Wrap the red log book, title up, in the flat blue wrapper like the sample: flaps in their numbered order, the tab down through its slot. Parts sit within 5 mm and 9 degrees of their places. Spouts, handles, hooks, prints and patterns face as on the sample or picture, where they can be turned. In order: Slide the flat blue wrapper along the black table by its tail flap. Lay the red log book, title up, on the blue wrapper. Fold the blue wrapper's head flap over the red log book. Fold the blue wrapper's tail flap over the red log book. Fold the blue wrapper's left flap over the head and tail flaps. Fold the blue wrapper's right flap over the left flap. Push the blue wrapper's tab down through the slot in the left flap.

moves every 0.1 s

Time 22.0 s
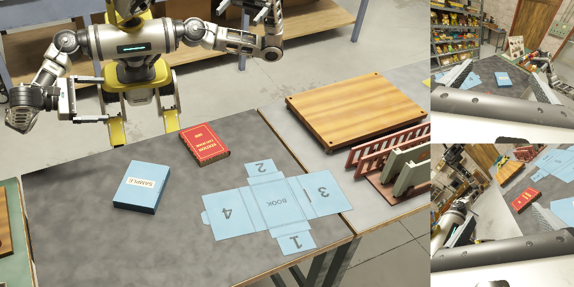C545 R427694487592524532520543412110e346733509 L519652531452512413412500548110e558715593

hold
B500500505
B500500518
B500500535
R501500500 L501500501 B500500549
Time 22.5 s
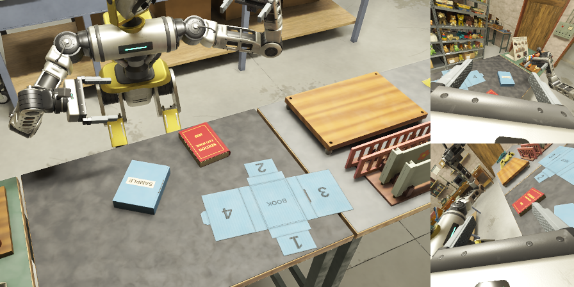C545 R435694487589524539526543413110e351733504 L524652538459512410409500542110e558715600

B500500559
R501500500 B500500564
L500500501 B500500563
B500500557
B500500547
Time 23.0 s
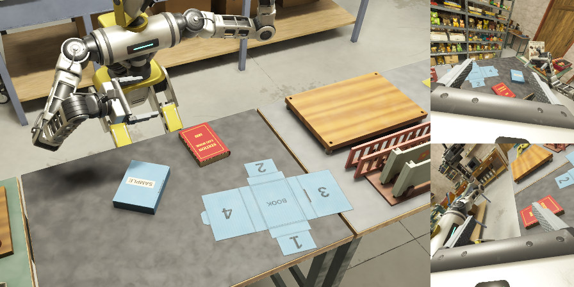C545 R459694491578524558546543422110e374733489 L534652562481512403402500520110e553715630

L500500499 B500500533
R499500500 B500500516
L499500498
L499500499
hold
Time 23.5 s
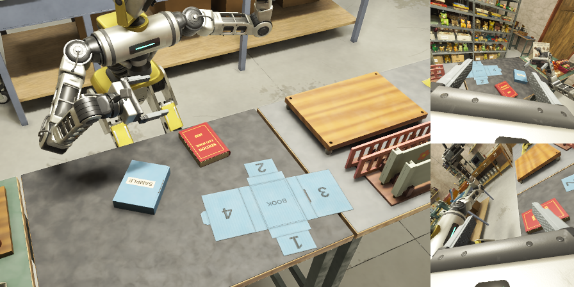C545 R463694493575524562549543424110e381733486 L535652566485512402401500515110e551715638

R500500500
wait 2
R499503498500502501460 L501506490501499500500
R498506495500505502460 L502512479503498500500
R496510492500508503460 L503518469504497500500
R495512490500509504460 L503522463505496500500
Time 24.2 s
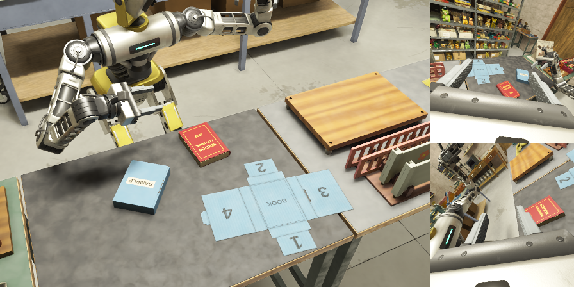C545 R463696491579526556542544421050e377734487 L536657558488516402401499512110e550715638

R495513489500510504460 L503525459506495501500
R494513488500511504470 L504526457506495501500e502486501
R494514488499511505500 L505526456506495500500e507494482
R495514488499511505500 L504526456506495500500e509501466
R494514488500511504500 L503527456506495500500e508505459
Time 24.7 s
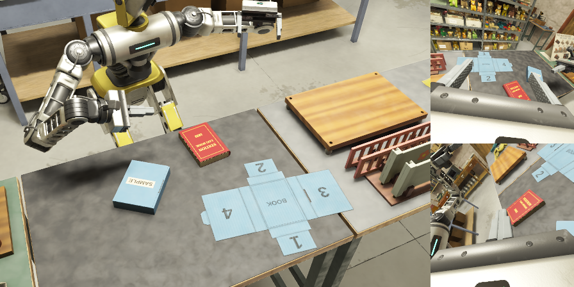C545 R460704484586534539521546414000e367734490 L539671534496527404400498503110e553711632

R494515489500511504500 L503527456506495500500
R495516489500511505500 L504528456506495501500
R495515490500511505500 L504529458506495501500
R494515490500511504500 L504532459506495500500
R494516490500511504500 L504533460506495500500
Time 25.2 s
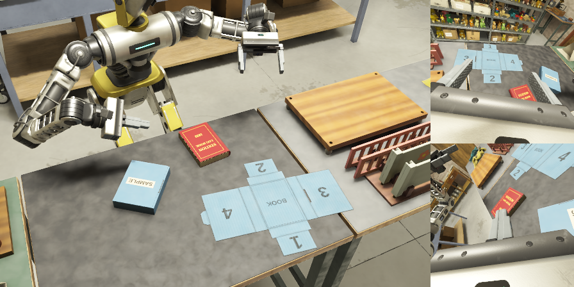C545 R456712478589541520498547412000e357734494 L541688510505539408400497494110e554715611

R495517491500511505500 L504534462506495500500
R496517492500510505500 L503536464506495500500
R496517492500510504500 L503538466506495500500
R496517493499511504500 L503540468506495501500
R496517493499511505500 L503541470506495501500
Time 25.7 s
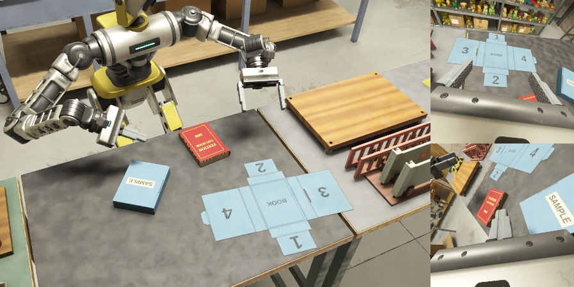C545 R454722474588548501476545414000e349733498 L543708490513549414401498484110e550721596

R496518493500511505500 L503543472506495500500
R496518493500511504500 L503544473506495500500
R496517494500511504500 L502543475506495500500
R497515494500510504500 L502538478505496500500
R497512495500508504500 L502532482504497500500
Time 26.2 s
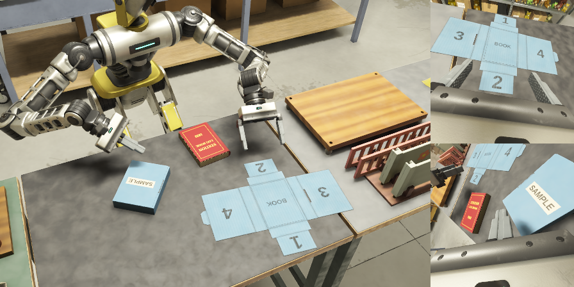C545 R452731470581556483455542421000e345731500 L544732475520559422403499475110e544727584

R498509497500506503500 L502524487503497500500
R498507498500504502500 L501516491502498500500
L500508495
hold
L500500500
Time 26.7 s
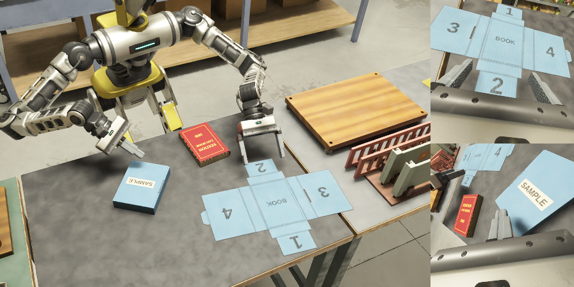C545 R451734469578558478449541424000e345731500 L544740471522561424404500473110e541729580

hold
hold
Re495489498
Re488476497
Re487471497
Re491473497
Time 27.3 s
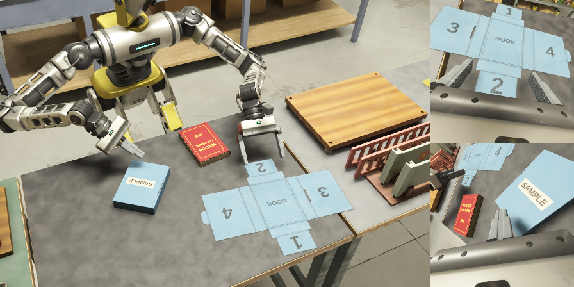C545 R451734469578558478449541424000e341723499 L545740471522561424404500473110e541729580

Re493477498
Re493479499
Re496482499
Re497485499
Re498486499
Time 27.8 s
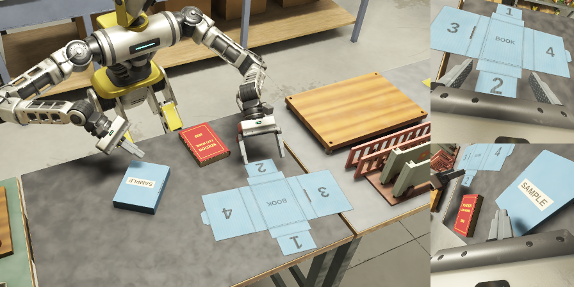C545 R451734469578558478449541424000e339712498 L545740471522561424404500473110e541729580

Re497489500
Re497489500
Re500489499
hold
Re499491499
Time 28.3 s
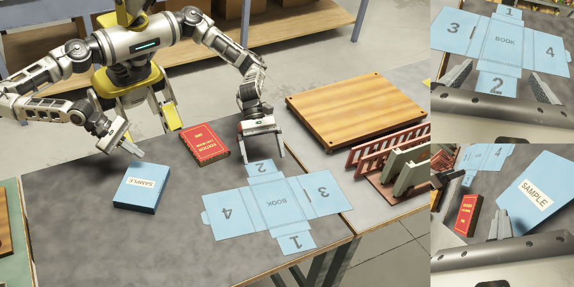C545 R451734469579558478449541424000e338707498 L545739471522561424404500473110e541729580

hold
Re499492500 Le500500500
hold
R500500500
R500501500
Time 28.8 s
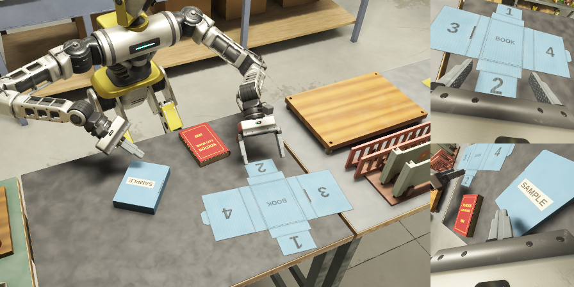C545 R451734469578558478449541424000e338703498 L545740471522561424404500473110e541729580

hold
hold
L500519499506500502500
L501536498511500503500
L500530499508500502500
L500515501
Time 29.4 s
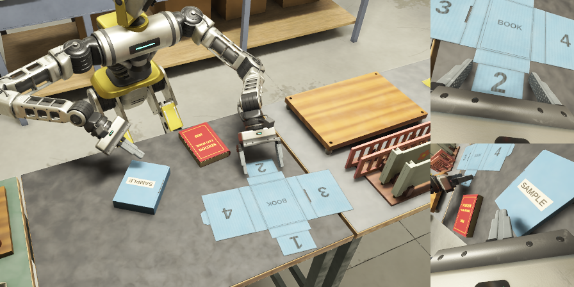C545 R451734469578558478449541424000e338703498 L545751470520570431404500473110e539730578

L500506501
hold
hold
L501502500500500500484
hold
hold
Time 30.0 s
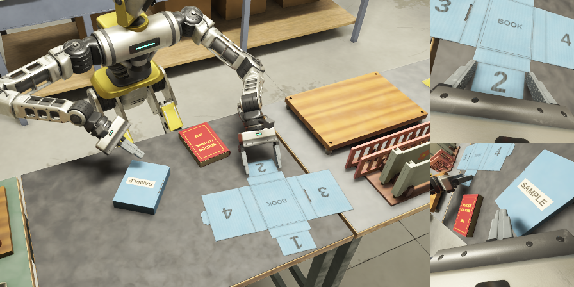C545 R451734469578558478449541424000e338703498 L545751471520569430404500473097e539731579

hold
L500502500
L500500500501500500496
L499498500
L495498499501499500500
L489498498500497500500
L481499497501496500500
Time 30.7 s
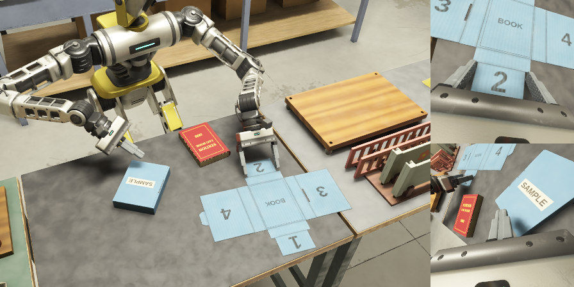C545 R451734469578558478449541424000e338703498 L542750470521570432404500471097e538731577

L473500496502495501500
L466500495503493501500
L461500494503491501500
L460500494503491501500
L461500494503492502500e483489476
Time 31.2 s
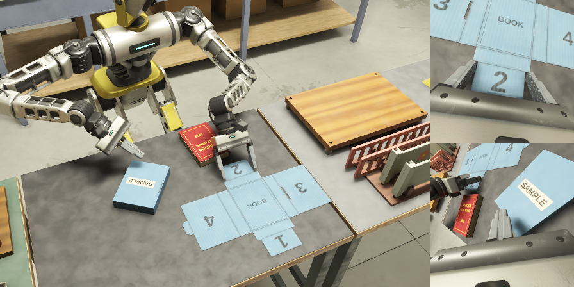C545 R451734469578558478449541424000e338703498 L524750467529573439410500457097e530731566

L466501494503493502500e488482479
L473500495502494501500e489483482
L480500496502496501500e490489487
L486500498501497501513e493492491
L493500499
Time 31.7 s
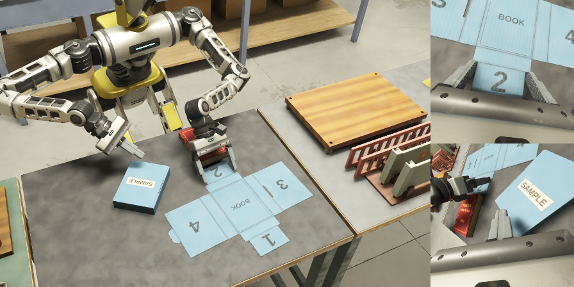C545 R451734469578558478449541424000e338704498 L510750465534576445415500448109e524724558

hold
hold
L500499500
L501491503
R501500501 L502480506
R506500504 L502470510498503502500
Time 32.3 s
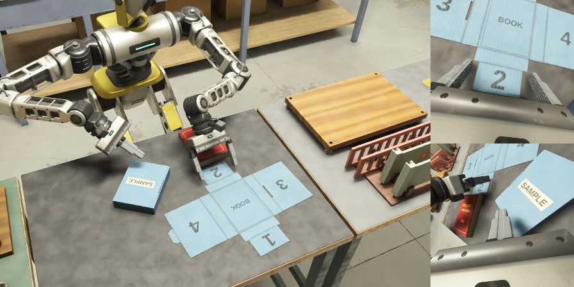C545 R451734469578558478449541424000e338704498 L510746466534576445415500448110e525722558

R513500509 L501466515495506504460
R520500513 L504472526493508505460
R524500517 L506482536493509505460
R527500519e523503483 L507492542493510505460
R529500519e529503481 L506499544492510506460
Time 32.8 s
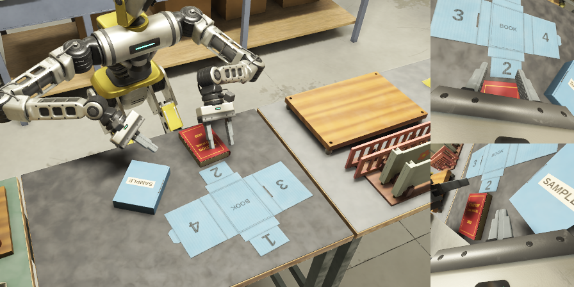C545 R462734477578558478449541424000e347705491 L512733482518571432408487462040e540723574

R529500519e531504482 L506502544492510506460
R528500519e531506484 L507503543493509505500
R525499517e530506487 L506501539493508505500
R521501514e526506490 L504503532495507504500
R515501510e518502493 L503502524496505503500
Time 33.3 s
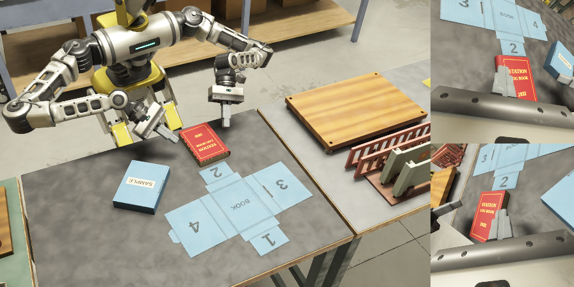C545 R477734486578558478449541424000e364708483 L515734504500561421405474480000e550728604

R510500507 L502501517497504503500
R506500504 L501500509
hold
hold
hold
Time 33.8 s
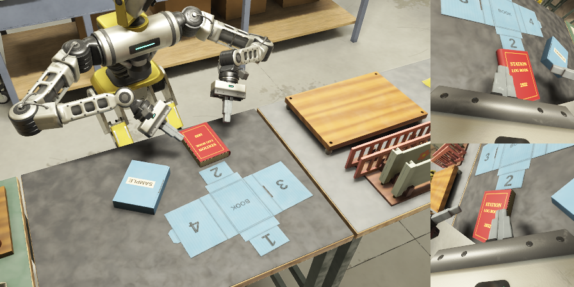C545 R480734488578558478449541424000e367709481 L515734509495559419406471484000e551728612

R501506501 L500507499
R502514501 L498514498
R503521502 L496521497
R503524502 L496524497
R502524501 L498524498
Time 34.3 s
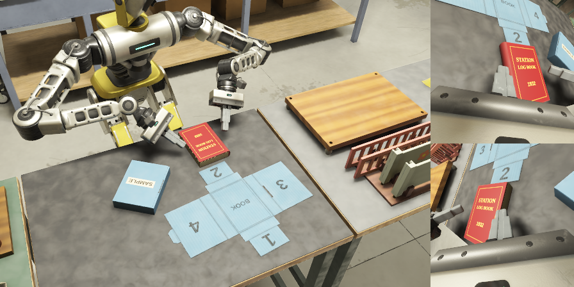C545 R481744489579558478449541424000e368713482 L514744508495559420406471484000e549732613

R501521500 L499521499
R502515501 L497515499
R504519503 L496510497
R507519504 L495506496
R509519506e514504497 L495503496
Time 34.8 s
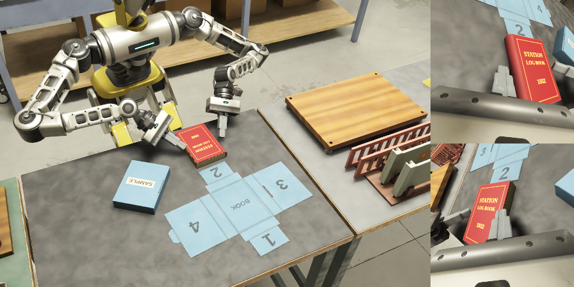C545 R482745490581554477450541424000e368717482 L511750507495559419406471484000e547736613

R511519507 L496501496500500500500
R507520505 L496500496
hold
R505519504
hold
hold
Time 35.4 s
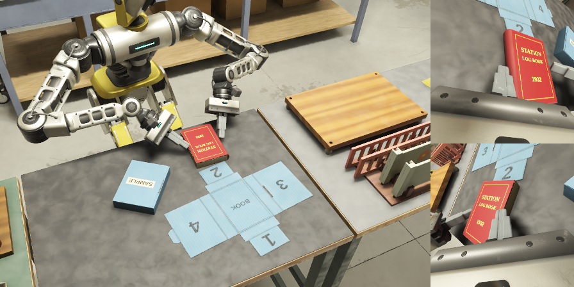C545 R484745490581554477450541424000e371717482 L511750506497559420405472483000e546737611

R502509502 L498500498
R499500501 L501500500
R494499498502502503500 L504499500500504501500
R491500496500506501500 L506498499500506500500
R493506497500508501500 L507498495500507500500
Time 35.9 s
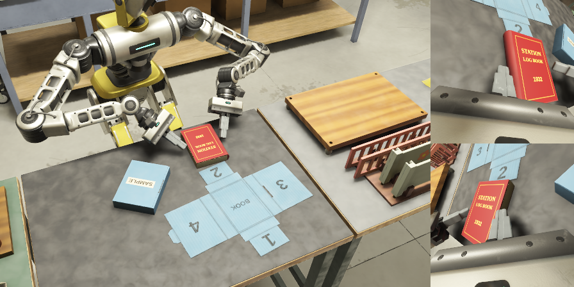C545 R481745489577558473445541427000e370716482 L513749506491559420405472490000e548735613

R497512500500508501500 L507500491500508500500
R501512502500505500500 L503501493500506500500
R503509502 L499501497
R505504502500501500500 L495501498
R507501503e510500498 L493501497
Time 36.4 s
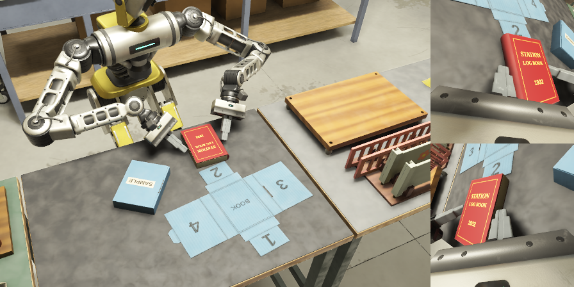C545 R483750490575558469440541431000e373720482 L513750503486559421404471496000e548734611

R507500503e509499498 L493501498
R506500503e508501499 L494500498
Re505501499
L494500498
hold
hold
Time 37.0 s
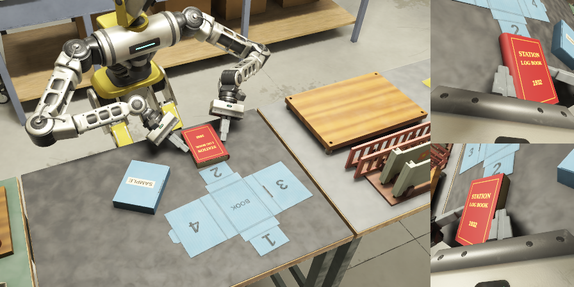C545 R483750490574558467439540432000e376720481 L512750502487560421404472495000e548735610

R505490503500498499500 L494490499499501501500e502495497
R505479501500497499500 L495479498499500501500
R507467497500496499500 L497468494499499501500
R510464490501496499500 L499464488499499502500
R517472477501496498500 L505472475499499502500
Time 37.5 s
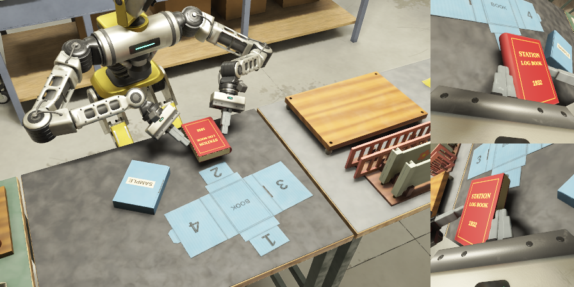C545 R485738487575559470440540430000e376713480 L514738500490560420404472492000e549730605

R522484465500496498500e507488497 L511485463499499501500
R525493460500496498500e511491497 L514494457499499501500
R525496459500496498500 L514497456499499501500
R525497459500496499500 L514498456499499501500
R525496459500496498500 L514497456499499501500
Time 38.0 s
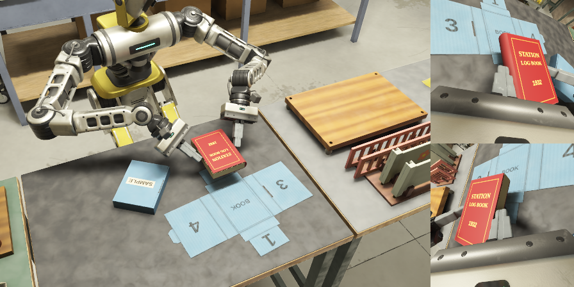C545 R496735464576559473444540428000e382709479 L524735479493560420405472487000e545728588

R526497459500496498500 L514497456498499501500
R526497458499496498500 L514498456498499501500
R526499459499496498500 L514501456499498500500
R525501461500496498500 L513503457499498500500
R522506467500497498500 L511506463
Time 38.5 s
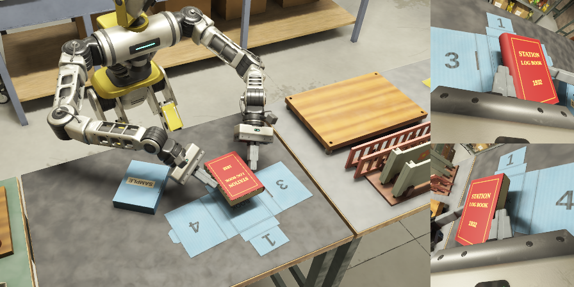C545 R508736440578559478448540425000e398710479 L535736456497560420406472483000e536722569

R519510475500497498500 L507509470498499501500
R515509483 L504509478
R511507489 L500507484
R508503496 L497503491
R506499501
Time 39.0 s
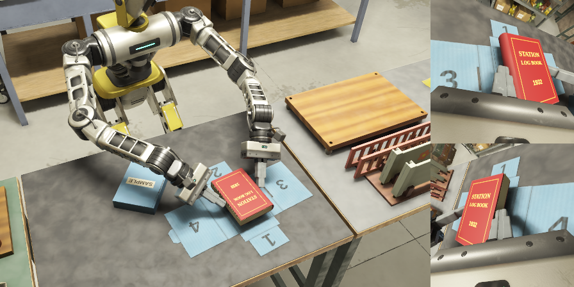C545 R513742430578559479450540424000e410712482 L540742446498560420406472481000e529720561

L495497497
hold
hold
R504502504 L493502498
R503507505 L493507498
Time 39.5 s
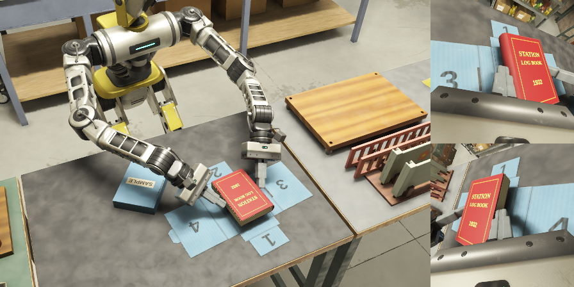C545 R513742430578559479449540424000e410713482 L540742446499559420406472481000e529720561

R503512505 L493511498
R504513504 L493512498
R504510504 L493511498
R504506504 L494507498
R502502503 L496502500
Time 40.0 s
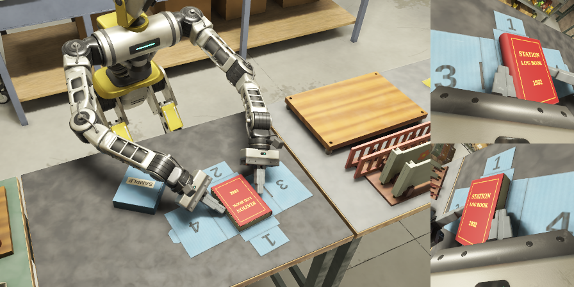C545 R512749430578559479449540424000e410716482 L539749446499559420406472481000e528723561

R500498501 L500499501
R496494498 L504495503
R492489495500499499500 L507489505
R491477495499497500500 L508477506500502499500
R495466501498494500500 L508466507500505498500
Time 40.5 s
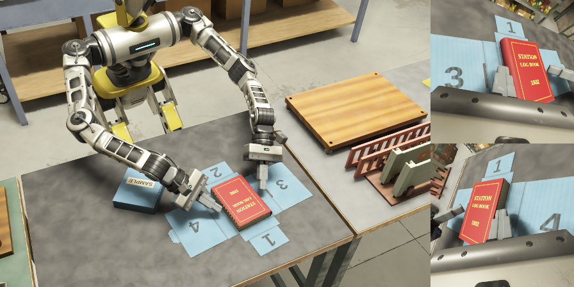C545 R510744428579558481452540422000e408714481 L542744448497559419406472483000e531722563

R501463516496491499500 L511461516500509497500
R507468532495487499540 L515465527500511497540
R511476543495485500500 L518473533499511497540
R513483547495485500500 L518481534499510497540
R513488546495486499500 L516487529500508498528
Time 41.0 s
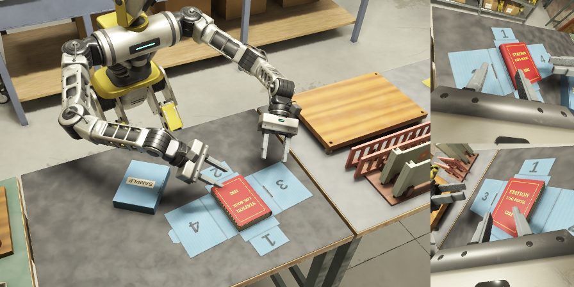C545 R513728446583556495472533410040e404710480 L550727462486559420403478501055e541717573

R512490542496487499500 L512491522500506498500
R509492534497490500500 L506495511
R507493526497492500500 L502499503500501500500
R504497515
R502499505
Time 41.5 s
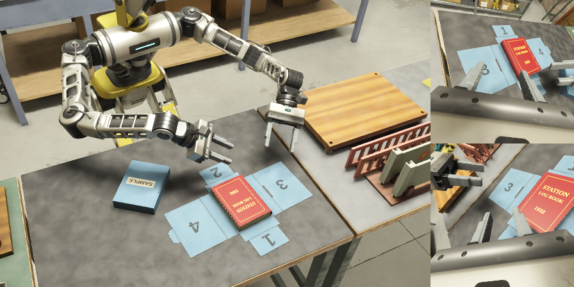C545 R518724463583556506488527404040e405709480 L553724468482559421402479507068e544716577

hold
hold
B501500500
B508500501
B520500502
B534500503
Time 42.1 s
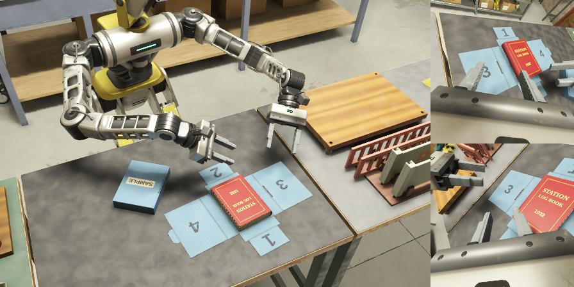C545 R520724460583556506489527404040e407709477 L556724466482559421402479507068e546716574

B546500504
B555500505
B559500506
B558501506
B554501505
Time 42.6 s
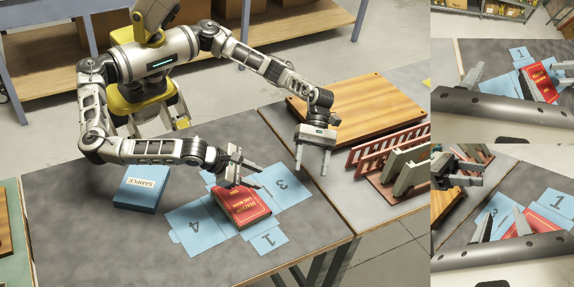C545 R540724437583556508491528404040e426709452 L575725443484559421402479505068e563716552

B547500504
B536500503
B522500502
B508500500
B500500493
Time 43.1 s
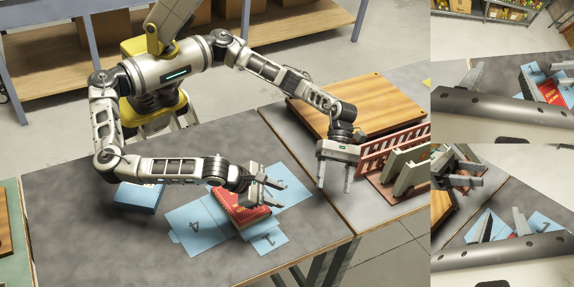C545 R551724424583556509492528404040e438709438 L586725431484559421402479504068e573716539

B498500479
R499500499 B500500464
L499501499 B501500452
R499500499 L498500499 B501500442
R499500500 B500500434
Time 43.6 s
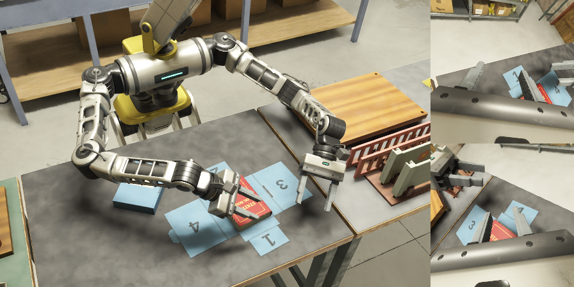C545 R534724414583556498480527406040e420709442 L570725416475559423403479516068e570716522

L499499499 B500500430
B500500430
R500500500 L500500500 B500500432
B500500437
B500500446
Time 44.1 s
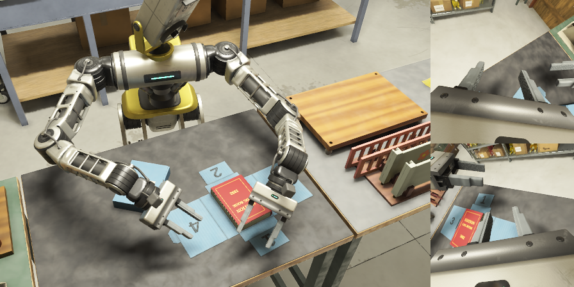C545 R491724398579556475454528416040e392709456 L526724389454559434412479543068e557716493

R501500500 B500500458
L502500500 B500500471
L502500501 B500500485
R502500500 L502500501
hold
